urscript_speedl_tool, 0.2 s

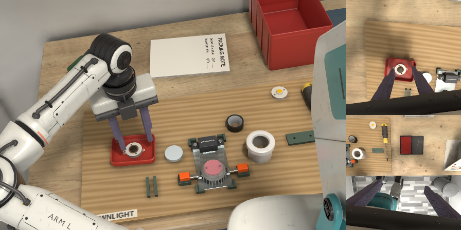R 368 608 493, 0 100 0, 100 0 -6, 128. L -171 814 613, 0 100 0, 95 0 31, 51. Camera 871, -8 77 64, 99 11 0

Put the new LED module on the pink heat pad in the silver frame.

speedl(in_tool([0.000, 0.000, 0.000, 0.00, 0.00, 0.00]), a=5) # right
rq_move(0) # right
speedl(in_tool([0.018, 0.200, -0.025, 0.00, 0.00, 0.00]), a=5) # left
rq_move(145) # left
